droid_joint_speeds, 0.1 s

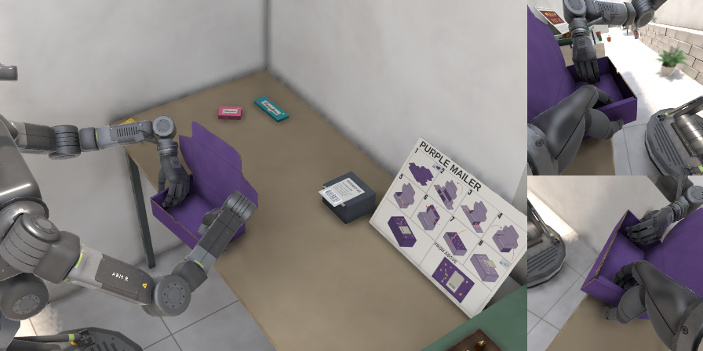R joints 47 23 -40 74 74 -86 -68, 494 -122 799, 2 -5 -100, -12 99 -5, 52, tips 15 13 124, 20 79 125, 4 81 125, -12 81 121, -28 82 109. L joints 45 23 -40 68 93 -90 -46, 435 94 814, -47 -19 -86, -17 98 -12, 6, tips 17 -38 123, 21 -59 125, 4 -59 125, -12 -60 121, -27 -63 109. Torso joints 290. Base. Camera -51 -1238 2166, 40 63 -67, 84 -54 0

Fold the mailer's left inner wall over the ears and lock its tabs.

[0.01, -0.01, 0.00, -0.02, 0.00, 0.00, -0.01, 0.50, 0.000, 0.000, 0.000, 0.000, 0.000, 0.000, 0.000, 0.000, 0.000, 0.000, 0.000, 0.000, 0.000, 0.000, 0.000, 0.01, -0.02, 0.00, -0.06, 0.00, 0.00, -0.04, 1.00, 0.000, 0.000, 0.000, 0.001, 0.010, -0.010, 0.000, 0.000, 0.000, 0.000, 0.000, 0.000, 0.000, 0.000, 0.000, -0.001, 0.000, 0.000, 0.00]
